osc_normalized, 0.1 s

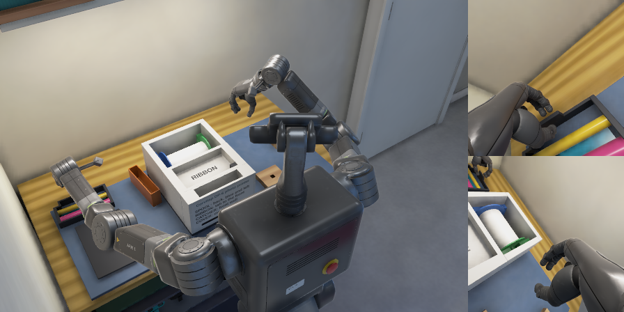R 545 -223 277, 3 -1 -100, 90 43 2, 32, tips 15 23 124, 24 71 126, 7 70 126, -10 40 66, -22 39 60. L 715 351 62, 3 0 -100, -100 3 -3, 22, tips 15 -28 124, 23 -65 126, 6 -65 125, -10 -40 66, -21 -39 59. Base. Camera -500 436 1222, 63 -37 -68, -52 -85 -1

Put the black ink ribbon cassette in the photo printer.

[0.000, 0.000, 0.000, 0.000, 0.000, 0.000, 0.33, 0.000, 0.000, 0.000, 0.000, 0.000, 0.000, 0.000, 0.000, 0.000, 0.000, 0.000, 0.000, 0.000, 0.000, 0.000, 0.002, 0.001, -0.005, 0.000, 0.000, 0.000, 0.58, 0.000, -0.013, 0.000, 0.000, 0.023, 0.002, -0.002, 0.014, -0.003, 0.000, 0.000, 0.000, 0.000, 0.000, 0.000, 0.000, 0.000, 0.000]
